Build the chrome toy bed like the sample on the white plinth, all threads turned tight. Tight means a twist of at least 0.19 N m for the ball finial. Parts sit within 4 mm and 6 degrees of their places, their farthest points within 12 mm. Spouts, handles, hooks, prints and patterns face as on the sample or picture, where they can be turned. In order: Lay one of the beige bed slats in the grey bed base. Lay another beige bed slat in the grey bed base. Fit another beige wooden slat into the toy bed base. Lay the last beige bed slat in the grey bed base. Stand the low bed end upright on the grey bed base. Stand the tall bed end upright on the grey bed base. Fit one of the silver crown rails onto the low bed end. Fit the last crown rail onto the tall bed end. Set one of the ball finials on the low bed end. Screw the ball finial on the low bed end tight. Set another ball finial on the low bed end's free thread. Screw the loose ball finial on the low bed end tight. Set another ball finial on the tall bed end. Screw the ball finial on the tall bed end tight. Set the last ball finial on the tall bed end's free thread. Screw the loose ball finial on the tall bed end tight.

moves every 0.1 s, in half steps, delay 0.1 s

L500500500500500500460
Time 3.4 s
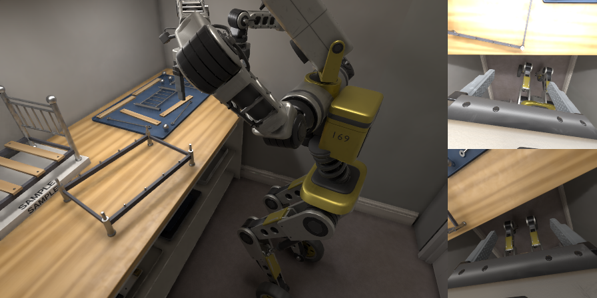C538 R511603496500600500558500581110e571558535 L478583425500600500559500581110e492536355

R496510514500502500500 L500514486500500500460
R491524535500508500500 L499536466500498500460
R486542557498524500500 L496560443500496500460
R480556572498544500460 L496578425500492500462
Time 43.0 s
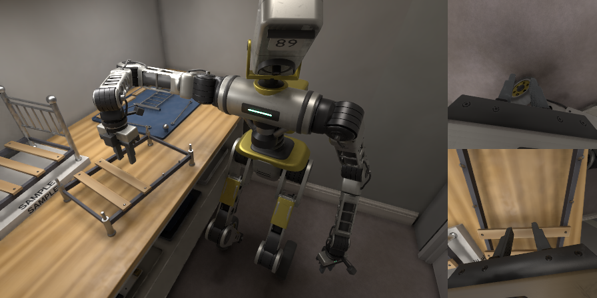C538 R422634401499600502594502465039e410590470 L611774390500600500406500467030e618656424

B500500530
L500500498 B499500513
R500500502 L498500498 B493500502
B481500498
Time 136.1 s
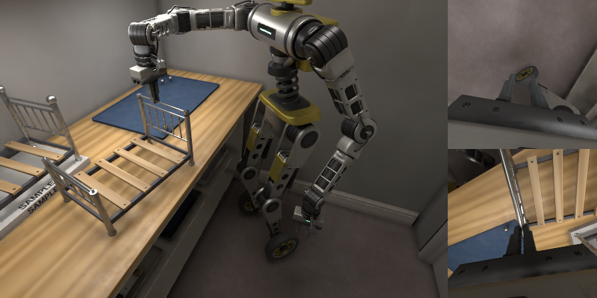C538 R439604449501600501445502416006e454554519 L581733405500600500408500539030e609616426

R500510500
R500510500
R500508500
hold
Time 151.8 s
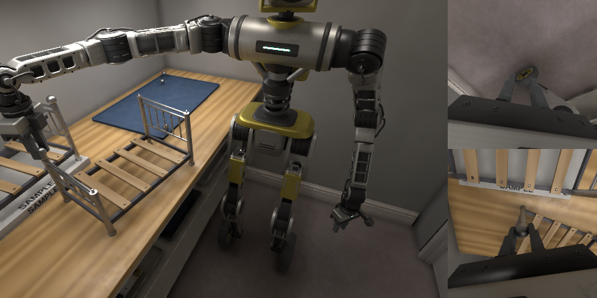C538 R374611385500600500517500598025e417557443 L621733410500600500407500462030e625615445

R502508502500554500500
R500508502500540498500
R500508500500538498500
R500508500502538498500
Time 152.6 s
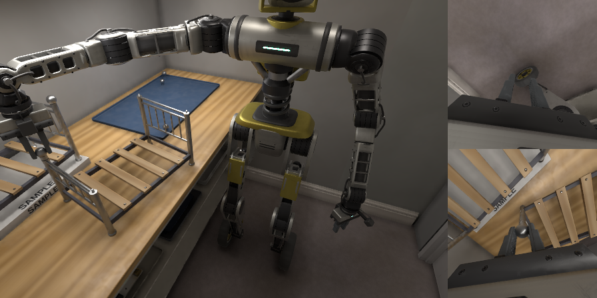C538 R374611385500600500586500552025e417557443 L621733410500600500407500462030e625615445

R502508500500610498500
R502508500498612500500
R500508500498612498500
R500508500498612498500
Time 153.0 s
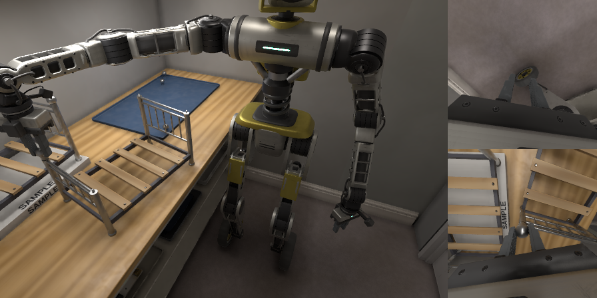C538 R374611386500600500596501472025e417558443 L621733410500600500407500462030e625615445

R500508500498612500500
R500508500498612500500
R500508498498612498500
R500508498498612500500
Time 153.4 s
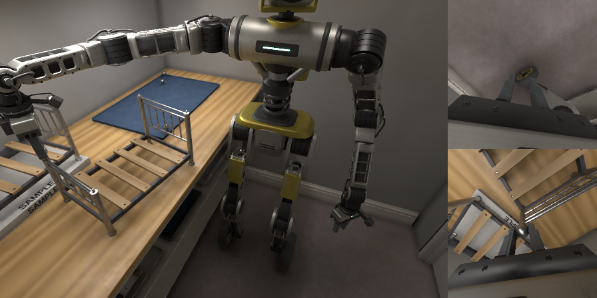C538 R374612386500600500543500410025e417558443 L621733410500600500407500462030e625615445

R500508498498612500500
R500508498498612500500
R500508498500606500500
R500508498500580500500
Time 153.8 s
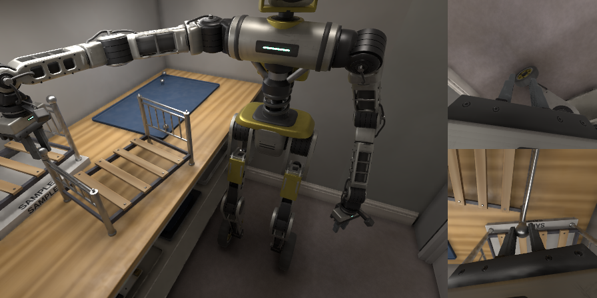C538 R374612386500600500464500407025e417559443 L621733410500600500407500462030e625615445

R500508498500554500500
R500508498500540502500
R500508498500536502500
R500508498500538500500
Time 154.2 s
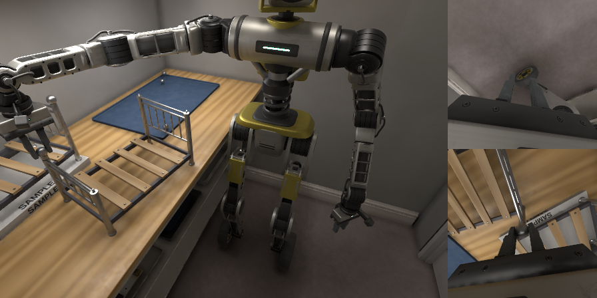C538 R374612386500600500434500424025e417559443 L621733410500600500407500462030e625615445

R500508498500542500500e500498502
R500508498500568502500e498496502
R500508498500596502500
R498508498502608500500
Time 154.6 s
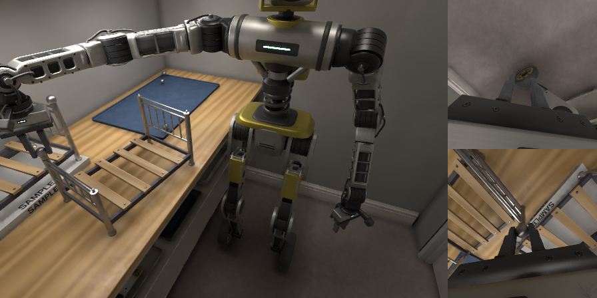C538 R374612386500600499406500466025e417558443 L621733410500600500407500462030e625615444

R498508498502604500500
R500508498502566502500
R500508500500524502500
hold
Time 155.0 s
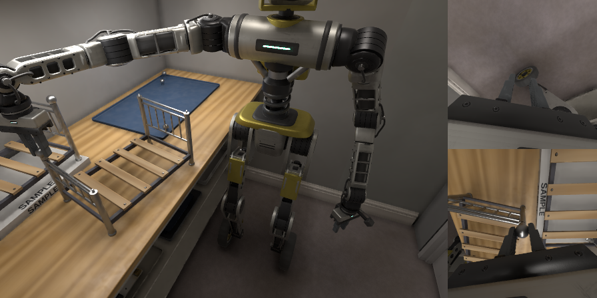C538 R374612386501600499401501515025e418558443 L621733410500600500407500462030e625615444

hold
R498502500500500500500
hold
hold
R500502500
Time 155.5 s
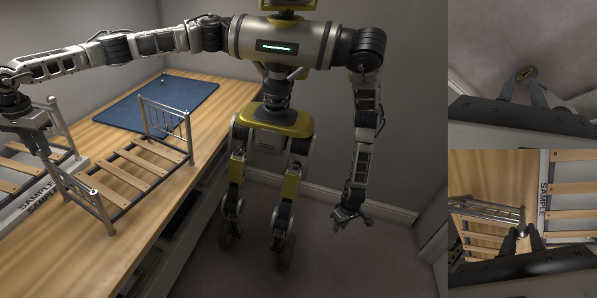C538 R374612386501600500401501515025e418558443 L621733410500600500407500462030e625615444

R500500500
hold
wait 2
R500500500500492500512
R500504500502454502500
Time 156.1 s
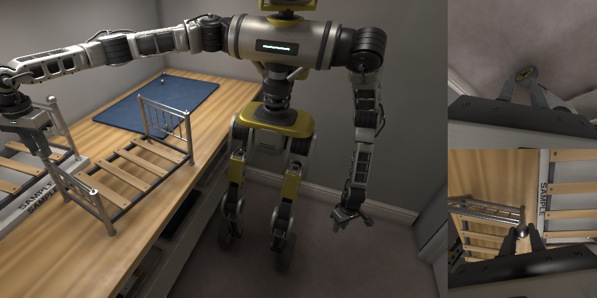C538 R374612386501600499401501514025e418558443 L621733410500600500407500462030e625615444

R500508500502412502500
R500506500500394500500
R500502500500392500500
R500500500500390500500
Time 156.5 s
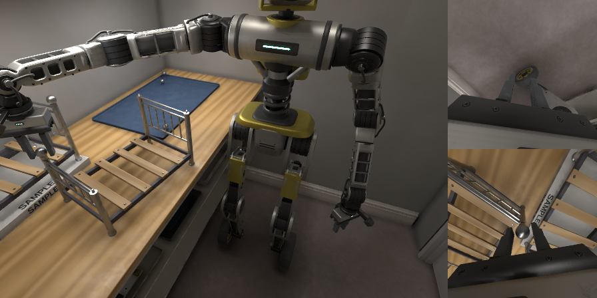C538 R374613386500600500412500452037e418559443 L621733410500600500407500462030e625615444

R500498500500390500500
R500500498500390500500
R500500500500394500500
R500500500500420500500
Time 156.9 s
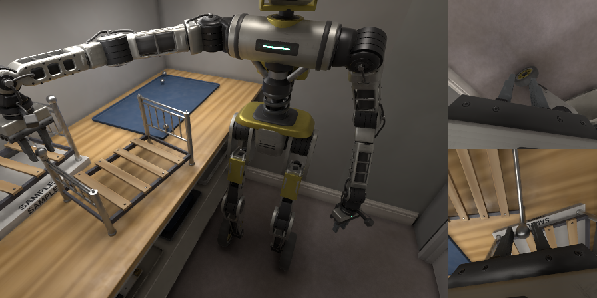C538 R374613386500600500476500403037e418558443 L621733410500600500407500462030e625615444

R500500500500448500500
R500500500500462500500
R500500500500464500500
R500500500500464500500
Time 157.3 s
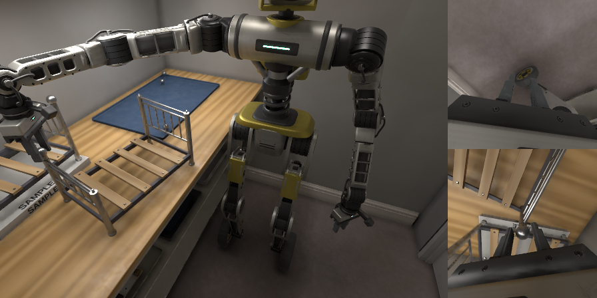C538 R374613386500600500516500401037e418558443 L621733410500600500407500462030e625615444

R500500500500460500500
R500500500500434500500
R500500500500406500500
R500500500500392500500
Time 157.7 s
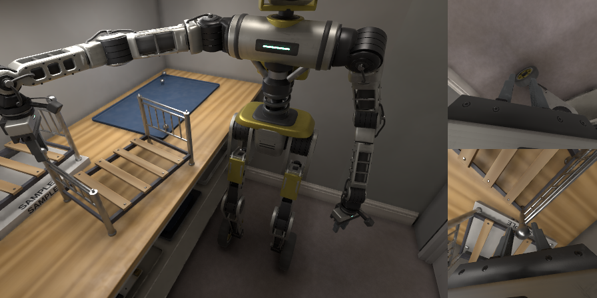C538 R374613386500600500556500417037e417558443 L621733410500600500407500462030e625615444

R498500500500390500500
R498500500500390500500
R500500498500390500500
R500498498500390500500
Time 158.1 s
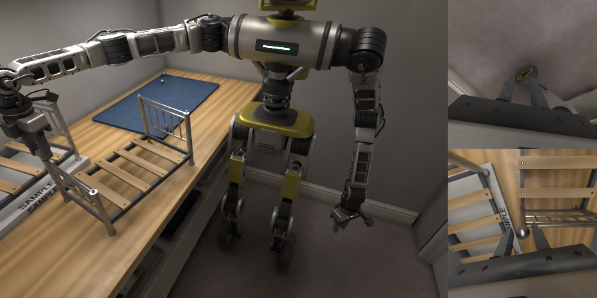C538 R374613386500600500599500485037e418558443 L621733410500600500407500462030e625615444

R500498500500390500500
R500500500500390500500
R500500500500390500500
R500500500500390500500
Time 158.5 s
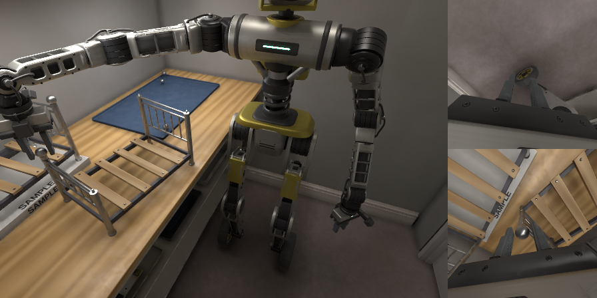C538 R374612386500600500577500563037e417558443 L621733410500600500407500462030e625615444

R500500500500390500500
R500500500500390500500
R500500500500390500500
R500500500502390500500
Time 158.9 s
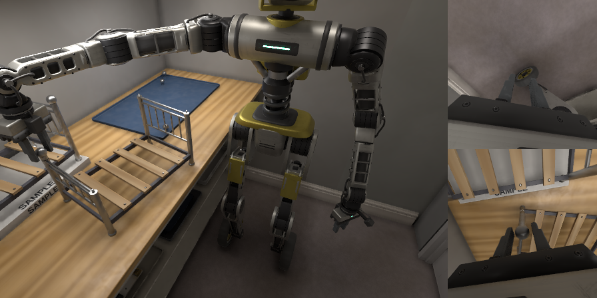C538 R374612386500600500505500600037e417558443 L621733410500600500407500462030e625615444

R500500500502398500481
R500500500500434500500
R500500500500482500500
R500502500500540500500
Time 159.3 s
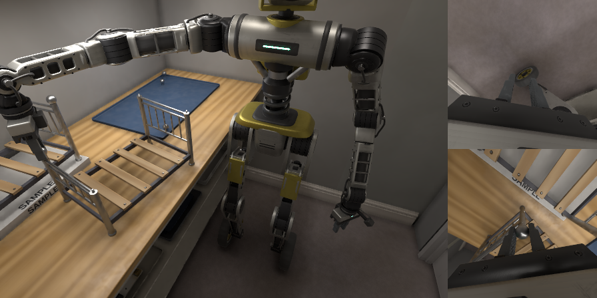C538 R374612386500600500448500586026e417557443 L621733410500600500407500462030e625615444

R500502500500586500500
R500502500500606500490
R500502500498610500500
R500502500498612500500
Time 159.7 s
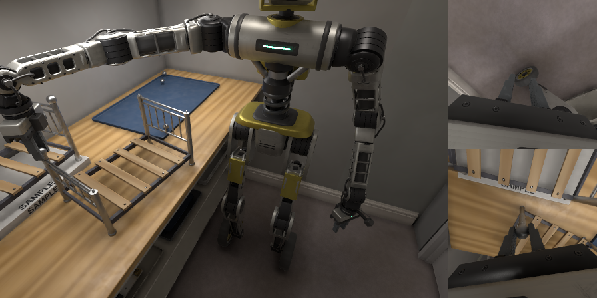C538 R374612386500600500509500600025e417558443 L621733410500600500407500462030e625615444

R500502500500612500500
R500502500500610500500
R500502500498610500500
R500502500498610500500
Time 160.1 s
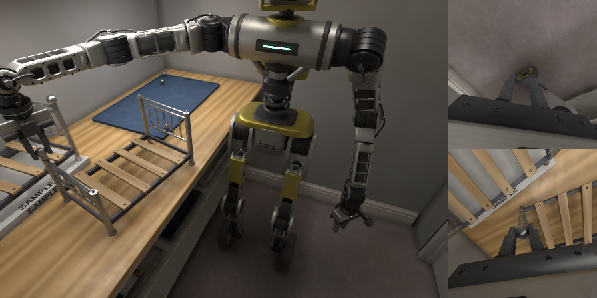C538 R374612386500600500580500560025e417558443 L621733410500600500407500462030e625615444

R500502500500610500500
R500502498500610500500
R500502500500610500500
R500502500500612500500
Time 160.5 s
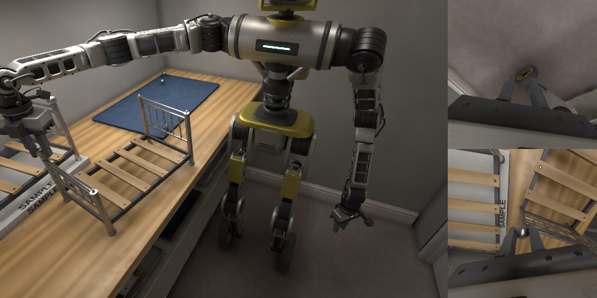C538 R374612386500600500598500482025e418559443 L621733410500600500407500462030e625615444

R498502500500612500500e500492502
R498502500500610500500
R500502500500610500500
R500502500500610502500
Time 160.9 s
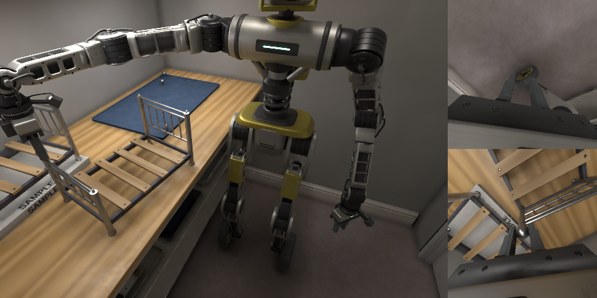C538 R374612386500600500552499415025e417558443 L621733410500600500407500462030e625615444

R500502500500610500500
R498502500502610500500
R500502500502612500500
R500502500500612500500
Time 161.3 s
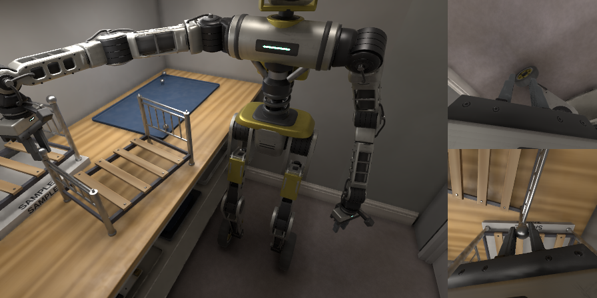C538 R374612385500600500472500404025e417558443 L621733410500600500407500462030e625615444

R500502500500610500500
R500502500502610500500
R500502500502610500500
R500502500500610500500
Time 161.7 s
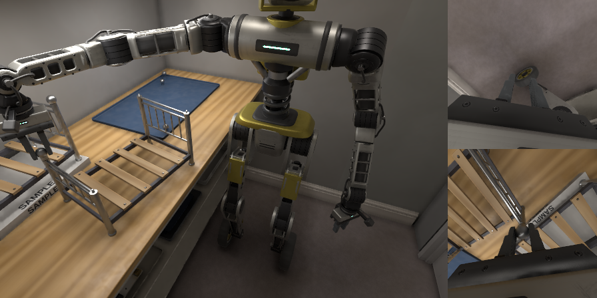C538 R374613385500600500410500456025e418558443 L621733410500600500407500462030e625615444

R500502500500604500500
R500502500500564500500
R500502500500522500500
hold
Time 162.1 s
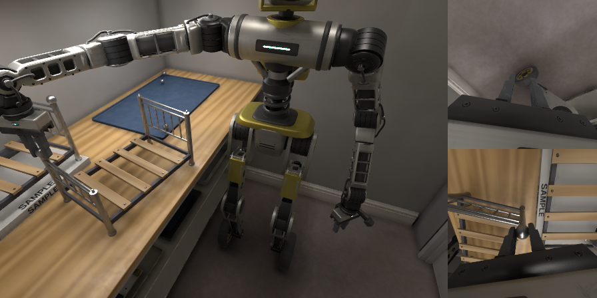C538 R374613386500600500401500514025e418559443 L621733410500600500407500462030e625615444

hold
R500502500500454500512
R500502500500408500500
R500502500500390500500
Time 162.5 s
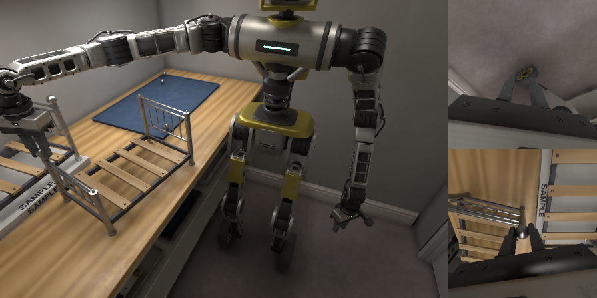C538 R374613386500600500400500492037e417559443 L621733410500600500407500462030e625615444

R500500500500390500500
R500498500500390500500
R498498500500394500500
R500500500500420500500
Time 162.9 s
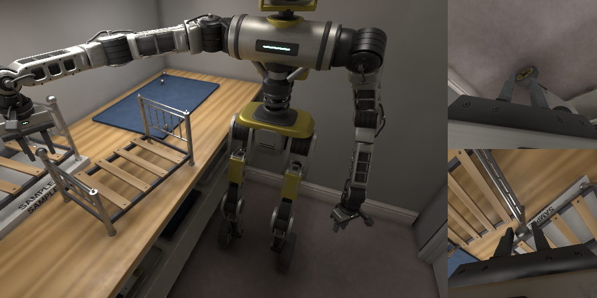C538 R374613386500600500439500421037e418559443 L621733410500600500407500462030e625615444

R500500500500448500500
R500500500500462500500
R500500498500464502500
R500500500500464502500
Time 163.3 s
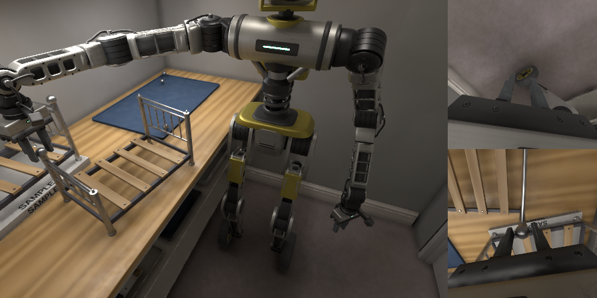C538 R374613386500600500475500403037e417558443 L621733410500600500407500462030e625615444

R500500502500464500500
R500500500500464500500
R500500498500464500500
R500500498500464500500
